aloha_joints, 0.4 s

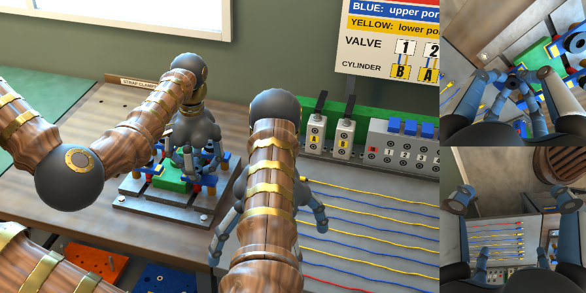R joints 46 66 -91 111 67 -98 -27, 620 -163 223, 0 0 -100, 0 100 0, 195, tips 0 -110 179, 109 0 179, 0 109 179, -109 0 179. L joints -61 59 101 108 -57 -90 -81, 594 222 104, 0 0 -100, -86 52 0, 26, tips 0 23 177, 22 -8 177, -7 -22 177, -22 7 178. Torso joints 521. Base. Camera 328 -757 952, 25 75 -61, 94 -34 -3
[-1.066, 1.029, 1.769, 1.888, -0.994, -1.572, -1.422, 0.13, 0.000, 0.023, 0.177, 0.022, -0.008, 0.177, -0.007, -0.022, 0.177, -0.022, 0.007, 0.178, 0.810, 1.158, -1.580, 1.929, 1.176, -1.704, -0.476, 1.00, 0.000, -0.110, 0.179, 0.109, 0.000, 0.179, 0.000, 0.109, 0.179, -0.109, 0.000, 0.179, 0.521, 0.000, 0.000, 0.000]

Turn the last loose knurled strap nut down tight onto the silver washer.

[-1.075, 1.002, 1.753, 1.894, -0.970, -1.596, -1.537, 0.05, 0.000, 0.006, 0.167, -0.003, 0.003, 0.162, 0.003, 0.003, 0.162, 0.002, -0.004, 0.162, 0.810, 1.158, -1.579, 1.928, 1.177, -1.704, -0.477, 1.00, 0.000, -0.110, 0.179, 0.109, 0.000, 0.179, 0.000, 0.109, 0.179, -0.109, 0.000, 0.179, 0.521, 0.000, 0.000, -0.001]
